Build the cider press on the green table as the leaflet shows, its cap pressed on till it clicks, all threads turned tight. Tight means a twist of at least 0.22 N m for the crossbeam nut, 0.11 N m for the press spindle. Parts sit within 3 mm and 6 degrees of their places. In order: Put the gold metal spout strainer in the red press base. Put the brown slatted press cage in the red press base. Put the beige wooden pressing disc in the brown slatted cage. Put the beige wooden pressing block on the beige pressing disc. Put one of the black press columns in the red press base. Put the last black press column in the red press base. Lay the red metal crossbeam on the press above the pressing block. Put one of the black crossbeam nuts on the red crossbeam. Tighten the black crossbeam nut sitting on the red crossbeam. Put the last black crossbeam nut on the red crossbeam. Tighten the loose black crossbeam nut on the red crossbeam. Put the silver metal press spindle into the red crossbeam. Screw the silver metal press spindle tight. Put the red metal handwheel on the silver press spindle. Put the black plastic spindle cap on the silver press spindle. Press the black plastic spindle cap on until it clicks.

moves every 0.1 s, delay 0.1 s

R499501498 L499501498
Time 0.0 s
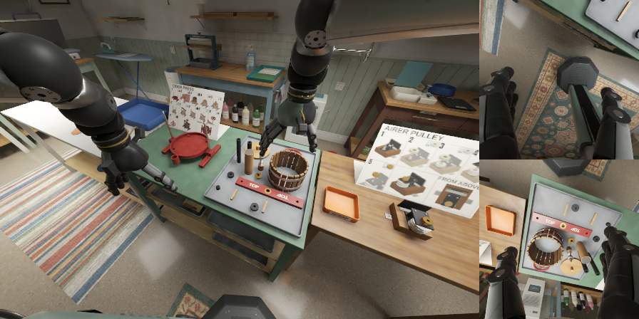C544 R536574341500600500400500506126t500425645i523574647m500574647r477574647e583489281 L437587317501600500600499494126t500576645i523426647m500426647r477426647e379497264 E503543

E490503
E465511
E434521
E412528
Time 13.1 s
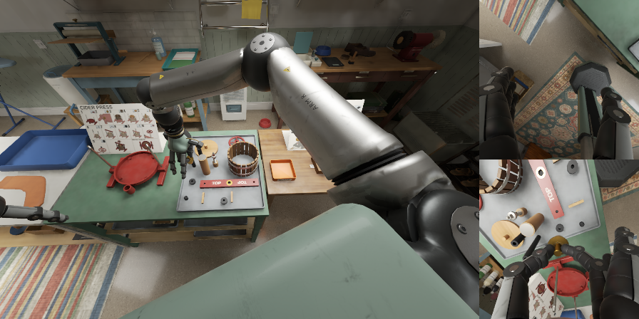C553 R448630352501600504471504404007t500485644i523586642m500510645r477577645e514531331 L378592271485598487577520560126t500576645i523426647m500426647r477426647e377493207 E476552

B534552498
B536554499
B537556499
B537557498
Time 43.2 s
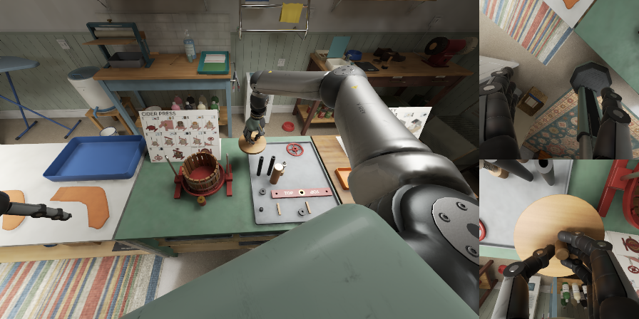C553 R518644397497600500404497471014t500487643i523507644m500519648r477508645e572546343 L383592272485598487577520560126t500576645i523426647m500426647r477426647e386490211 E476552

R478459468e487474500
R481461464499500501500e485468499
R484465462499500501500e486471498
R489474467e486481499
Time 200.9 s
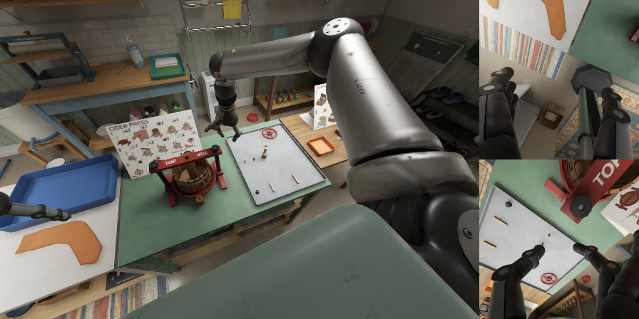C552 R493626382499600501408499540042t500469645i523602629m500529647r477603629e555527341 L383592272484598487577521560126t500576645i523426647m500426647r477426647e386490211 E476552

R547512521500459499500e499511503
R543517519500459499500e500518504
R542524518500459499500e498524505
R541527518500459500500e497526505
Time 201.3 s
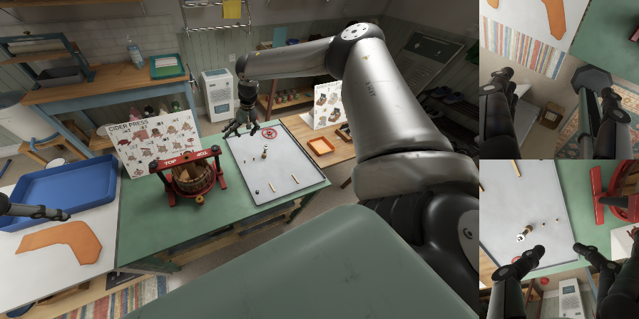C552 R513632392500600500402500479042t500469645i523602629m500529647r477602629e566529342 L383592272484598487577521560126t500576645i523426647m500426647r477426647e386490211 E476552

R541531518500459500500e495529505
R541533518501459500500e492533505
R542534518501461500500e489534504
R541533517501466500500e485532504
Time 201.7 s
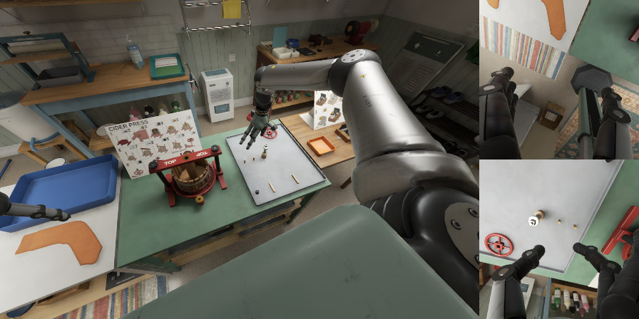C553 R530646400499600500433499425042t500469645i523602629m500529647r477602629e573540342 L383592272484598487577521560126t500576645i523426647m500426647r477426647e386491211 E476552

R534528513501475499500e480529503 Le497506509
R526521509500484499500
R514510504500492500500
hold
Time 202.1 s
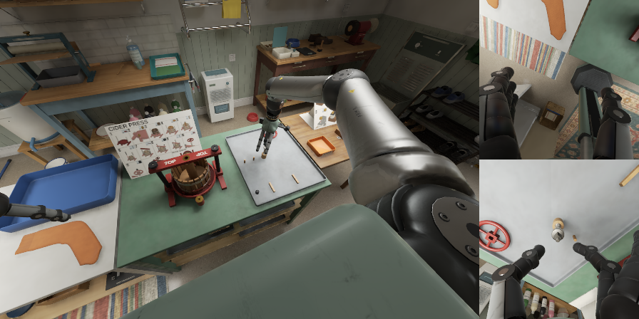C553 R543656407500600499462499408042t500469645i523602629m500529647r477602629e573550343 L382592272484598487577521560126t500576645i523426647m500426647r477426647e386491211 E476552

hold
hold
R502512497501501500500
R502523496501502500500
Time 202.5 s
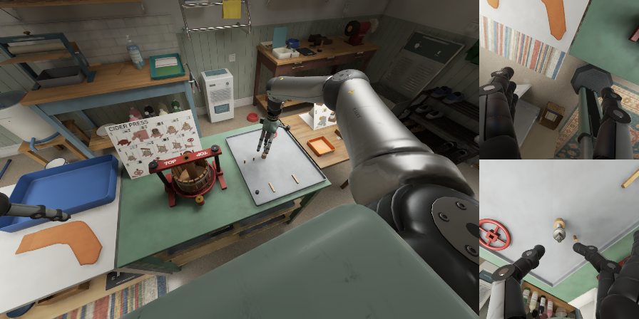C552 R543657407500600500462500407042t500469645i523602629m500529647r477602629e573551343 L383592272484598487577521560126t500576645i523426647m500426647r477426647e386490211 E476552

R502528496500502500500
R502527497t500502500m500498500
R502522497500501500500m500497500
R502514497t500507498i500499501m500489497r500498502
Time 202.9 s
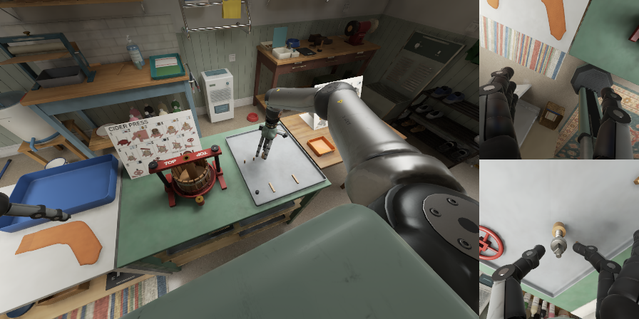C553 R543669406500600500460500408041t500470645i523602629m500528647r477602629e570558343 L383592272484598487577521560126t500576645i523426647m500426647r477426647e386490211 E476552

R502507497t500502500i500501500m500498500r500500499
R503503496t500505499i500499501m500492498r500499500
Rt500499501i500501500m500504501r500501499
Rt500500501m500500501
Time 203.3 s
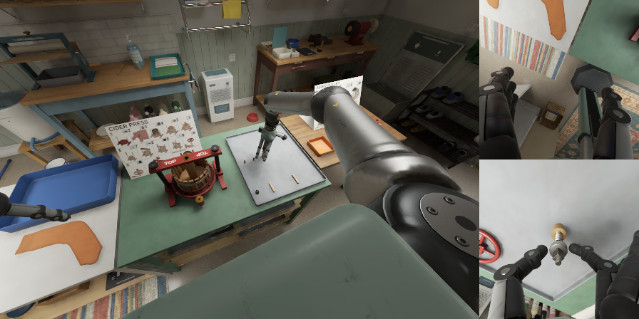C553 R542671406500600500460500409030t500474644i523602630m500521645r477599632e569561343 L383592272484598487577521560126t500576645i523426647m500426647r477426647e386490211 E476552

Rt500503501m500498501
Rt500507500
Rt500507500m500495500
Rm500496500
Rt500502499i500499501m500495498
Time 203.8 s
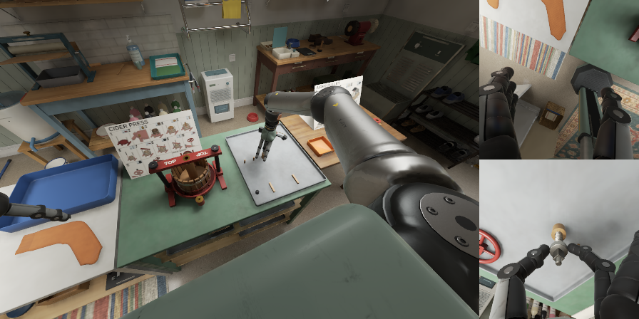C553 R542671406500600500460500409025t500477645i523603629m500520647r477601631e569560343 L383592272484598487577521560126t500576645i523426647m500426647r477426647e386490211 E476552

Rt500508497i500495504m500485495r500499501
Rt500515494i500494505m500476490r500496503
Rt500517493i500494505m500476489r500493506
R502498497t500518493i500494505m500475489r500493505
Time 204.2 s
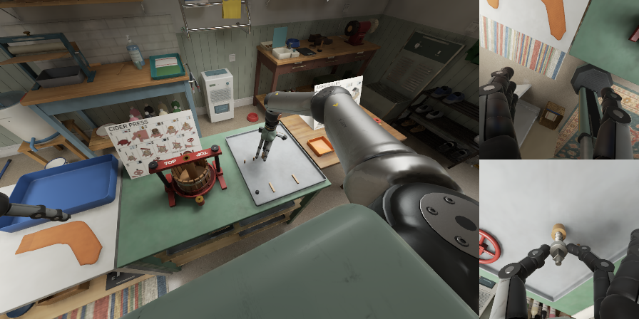C553 R542671406500600500460500409022t500478645i523598633m500518646r477598633e569560343 L383592272484598487577521560126t500576645i523426647m500426647r477426647e386490211 E476552

R502494497i500494505r500494505
R503485497t500517494i500493505r500493505
R503477497i500493504r500493504
R502474498i500495503r500496503
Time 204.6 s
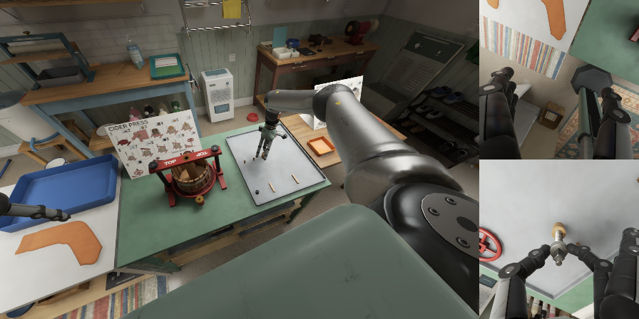C553 R543668406500600500460500409021t500479644i523593637m500518646r477591638e570558343 L383592272484598487577521560126t500576645i523426647m500426647r477426647e386490211 E476552

R502477497i500494504r500497502
R503486497i500493504r500497502
Ri500495503r500499500
hold
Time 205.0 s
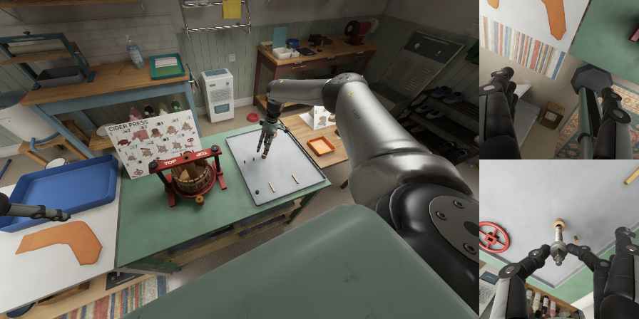C552 R542658407500600500459500409021t500479645i523585642m500518646r477586642e574552343 L382592272484598487577521560126t500576645i523426647m500426647r477426647e386490211 E476552

Ri500499500r500499500
Rr500497502
Ri500499500r500495502
R502500497i500497501
R501501497
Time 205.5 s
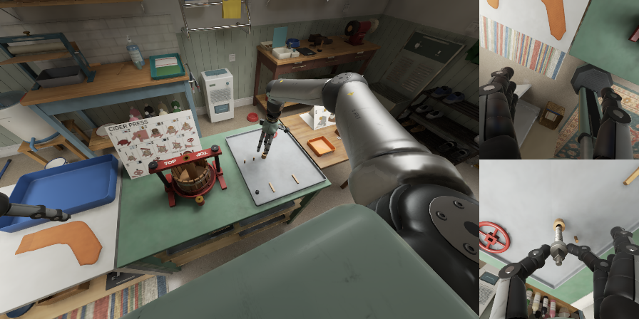C553 R542659406500600500460500409021t500479645i523581644m500518646r477583643e574552343 L383592272484598487577521560126t500576645i523426647m500426647r477426647e386490211 E476552

Ri500497501r500497501
hold
hold
R493488494500490500500
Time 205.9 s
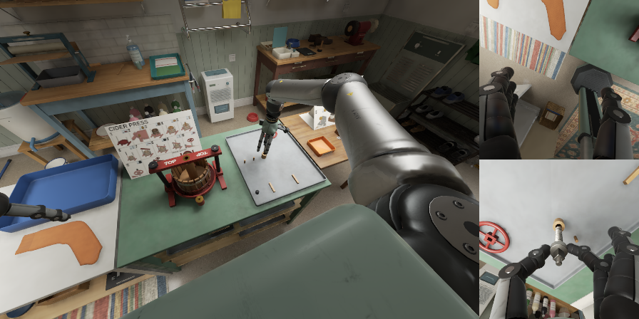C553 R542659406500600500460500409021t500479645i523578645m500518646r477579644e573552343 L383592272484598487577521560126t500576645i523426647m500426647r477426647e386490211 E476552

R483476491500480500500
R477470490500470500500
R475469488500462500500
R474470489500458500500e471484503
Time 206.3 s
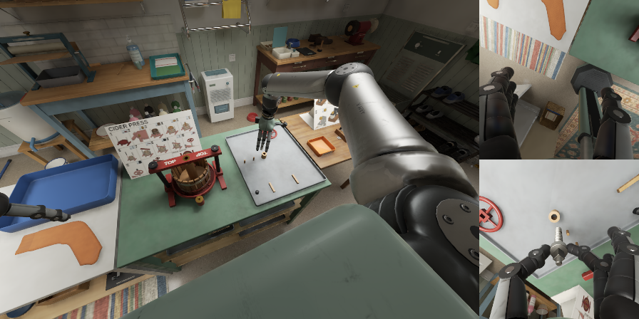C553 R535650404500600500487500401021t500479645i523578645m500518646r477578645e573545343 L382592272484598487577521560126t500576645i523426647m500426647r477426647e386490211 E476552

R478473490500458499500e470490502
R480476491499458499500e467491502
R480476491499458500500e466486501
R479474491500457500500
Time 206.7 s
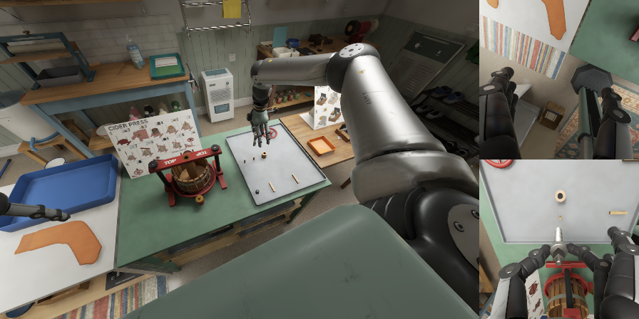C553 R524638400501600500549500413021t500479645i523578645m500518646r477578645e570537343 L383592272484598486577521560126t500576645i523426647m500426647r477426647e386490211 E476552

R481477490500457499500e465489500
R480476491500457500500e466490499
R481477491499458500500e463489498
R480475491499458500500e460485496
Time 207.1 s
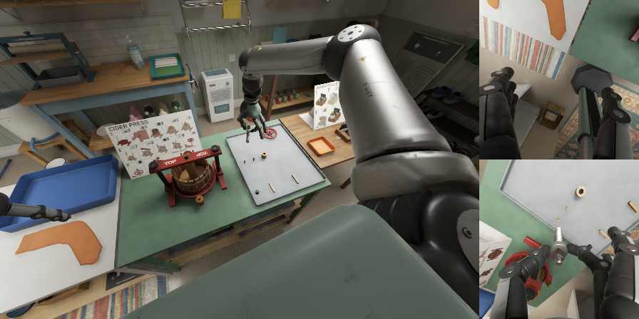C553 R513627397500600500592500462021t500479645i523578645m500518646r477578645e564529342 L383592272484598487577521560126t500576645i523426647m500426647r477426647e386490211 E476552

R478473490500458500500e460488496
R476471489500458499500e459489494
R475469488500459499500
R478472489500467500500
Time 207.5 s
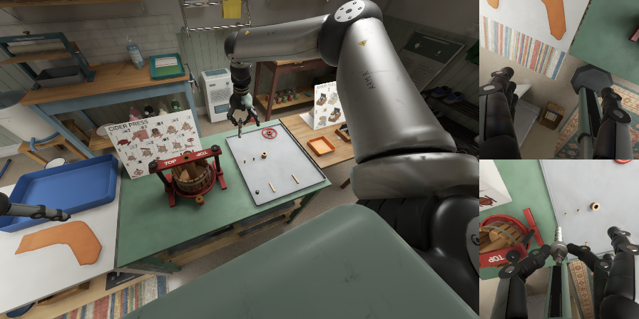C553 R503615394501600500597499525021t500479645i523578645m500518646r477578645e557520339 L383592272484598487577521560126t500576645i523426647m500426647r477426647e386490211 E476552

R483478490499477500500
R492488494499488500500
hold
hold
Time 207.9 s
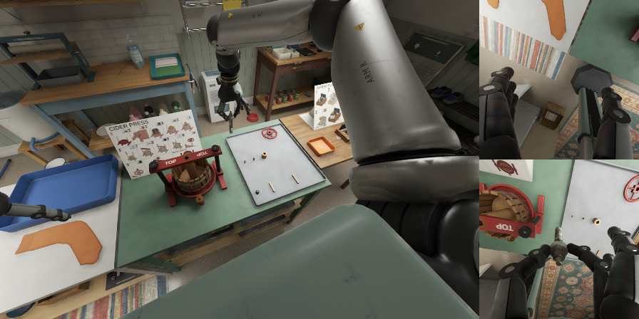C552 R494605391501600500581499559021t500479645i523578645m500518646r477578645e551513336 L383592272484598487577521560126t500576645i523426647m500426647r477426647e386490211 E476552

hold
hold
hold
hold
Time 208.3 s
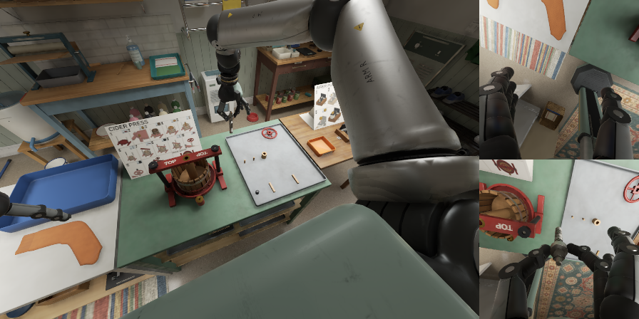C553 R494605391501600500581500559021t500479645i523578645m500518646r477578645e550513336 L383592272484598487577521560126t500576645i523426647m500426647r477426647e386490211 E476552

R504501498
hold
hold
hold
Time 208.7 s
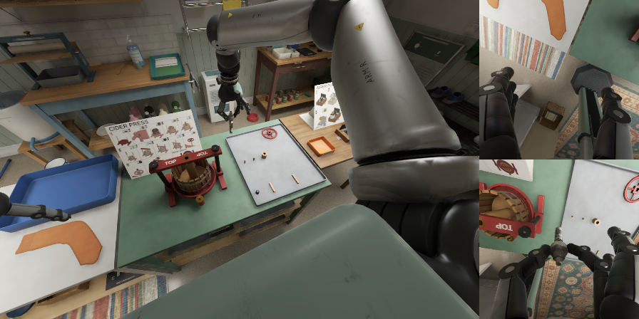C552 R494605391501600500581499559021t500479645i523578645m500518646r477578645e550513336 L383592272484598487577521560126t500576645i523426647m500426647r477426647e386490211 E476552

B499498502
B498493510
B495486521
B492478532
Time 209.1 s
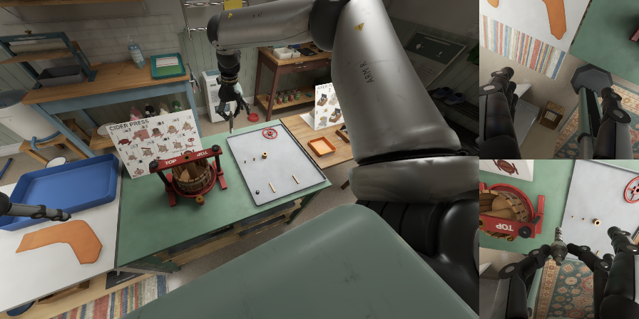C553 R494605391501600500581499559021t500479645i523578645m500518646r477578645e551513336 L383592272484598487577521560126t500576645i523426647m500426647r477426647e388490210 E476552

B490470541
B489464549
B487458557
B485453566
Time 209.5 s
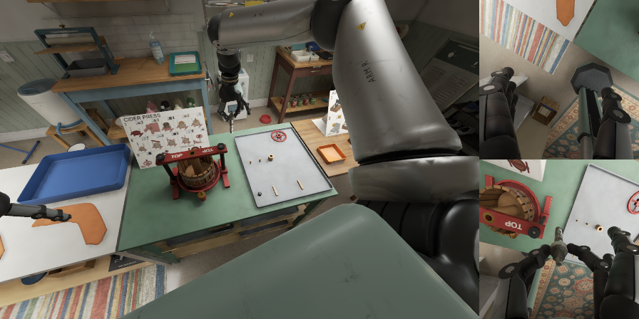C552 R495605391501600500581499559021t500479645i523578645m500518646r477578645e552513336 L383592272484598487577521560126t500576645i523426647m500426647r477426647e387490211 E476552

B485450571
B485447574
B484445577
B484444578
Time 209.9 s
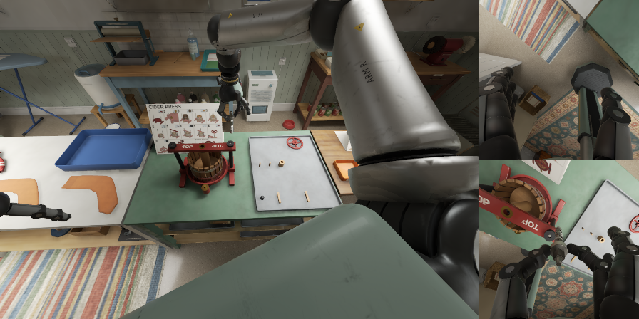C552 R494605391501600500581499559021t500479645i523578645m500518646r477578645e550513336 L383592272484598487577521560126t500576645i523426647m500426647r477426647e386491211 E476552

B484443578
R500495485 B484446575
B484450571
R504505488 B485455564
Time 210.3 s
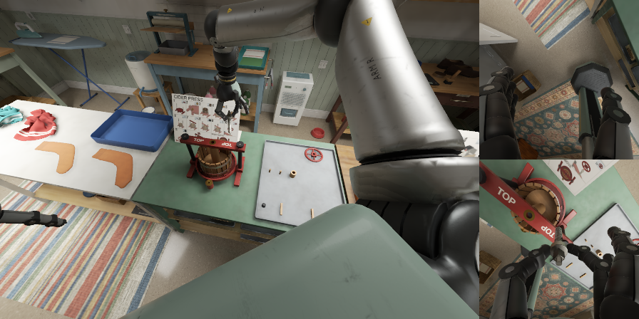C553 R492604388500600501581500558021t500479645i523578645m500518646r477578645e549511332 L381592267484598487577521560126t500576645i523426647m500426647r477426647e385492198 E476552

R503509493498499498500 B487458559
B486461550
B489467542
B493477532
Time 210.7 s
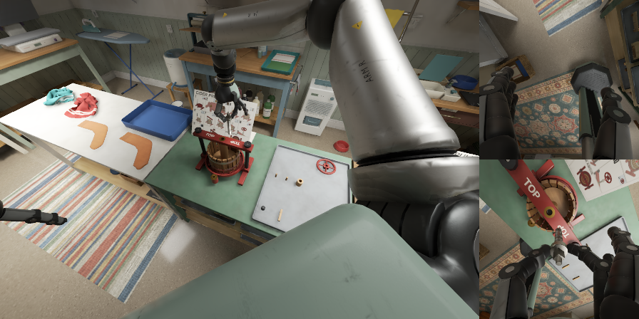C553 R488606388501600500581500559021t500479645i523578645m500518646r477578645e538514334 L377591270483598487577521560126t500576645i523426647m500426647r477426647e377493205 E476552

B496486522
R494499495 B499495511
hold
hold
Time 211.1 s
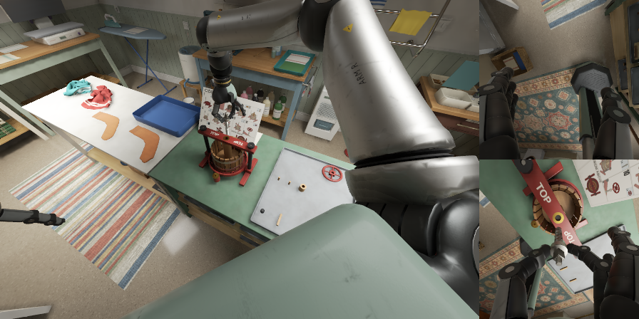C553 R487606388502600500581499559021t500479645i523578645m500518646r477578645e538514332 L376593269484598487577521560126t500576645i523426647m500426647r477426647e376494205 E476552

R502501498500500501500
hold
hold
hold
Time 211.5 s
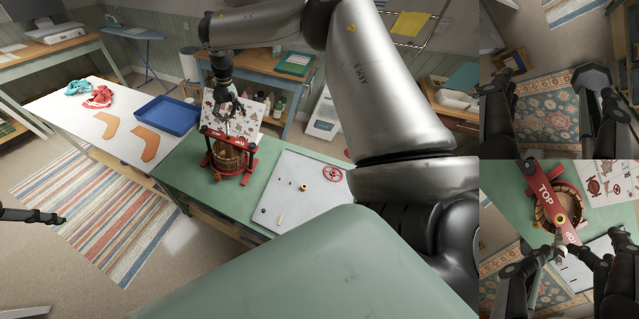C553 R488606388501600500581499559021t500479645i523578645m500518646r477578645e540514333 L377593269484598487577521560126t500576645i523426647m500426647r477426647e378494206 E476552

hold
hold
hold
R501502497 L501502498
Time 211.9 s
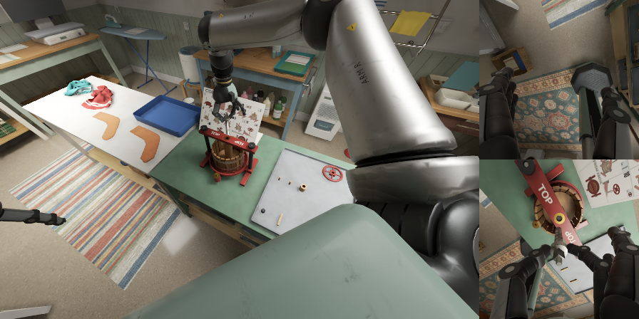C553 R488606388501600500581499559021t500479645i523578645m500518646r477578645e540513333 L377592269484598487577521560126t500576645i523426647m500426647r477426647e377494205 E476552

R503511496
R505519495
R504515495
L498500497
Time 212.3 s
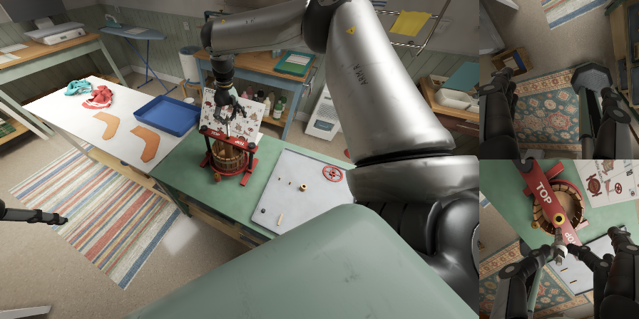C553 R489610388501600500581500559021t500479645i523578645m500518646r477578645e541515334 L378593270484598487577521560126t500576645i523426647m500426647r477426647e377494206 E476552

hold
hold
hold
hold
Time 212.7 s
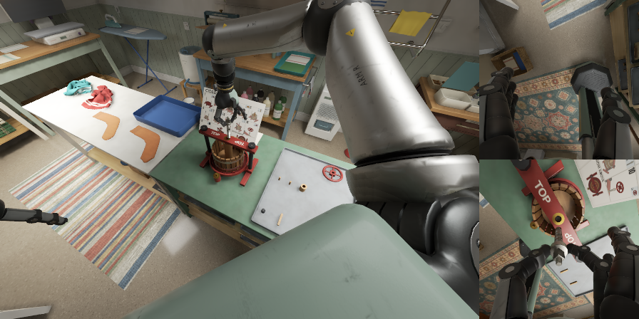C553 R489611388501600500581499559021t500479645i523578645m500518646r477578645e542516334 L378593270484598487577521560126t500576645i523426647m500426647r477426647e377494206 E476552

R499500497
hold
R499500496
hold
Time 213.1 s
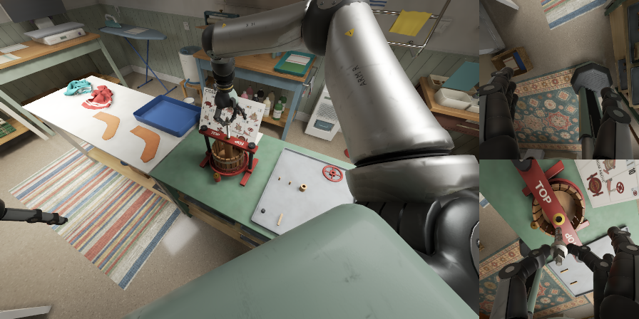C553 R489611388500600500581500559021t500479645i523578645m500518646r477578645e541516334 L378593270484598487577521560126t500576645i523426647m500426647r477426647e377494206 E476552

hold
hold
R497503503
R493506509500501499500
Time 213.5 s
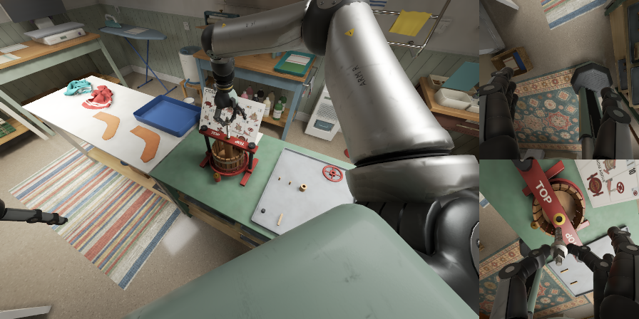C553 R488611388501600500581500559021t500479645i523578645m500518646r477578645e541516334 L378593270484598487577521560126t500576645i523426647m500426647r477426647e377494206 E476552

R493507507
R496508502500500499500
R499508499
R501508497
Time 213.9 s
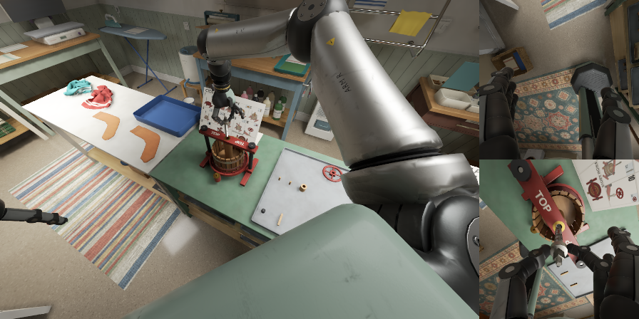C553 R486614392502600500581499559021t500479645i523578645m500518646r477578645e535519334 L378593270484598487577521560126t500576645i523426647m500426647r477426647e377494206 E476552

R502505496
hold
hold
hold
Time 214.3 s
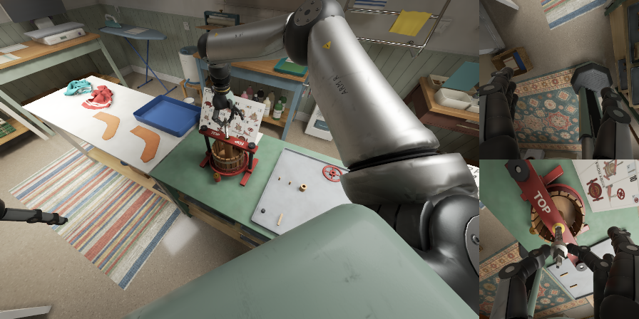C553 R486616392502600500581499559021t500479645i523578645m500518646r477578645e534520334 L378593270484598487577521560126t500576645i523426647m500426647r477426647e377494206 E476552

hold
hold
R501501496
hold
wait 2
